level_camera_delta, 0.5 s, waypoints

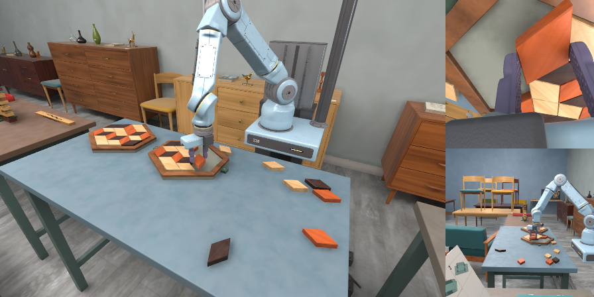R -61 405 675, -1 100 0, -82 -1 -57, 41. Base. Camera 469, 1 49 87, 100 -2 0

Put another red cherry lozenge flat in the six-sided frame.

R493505516500506500491 B500499500
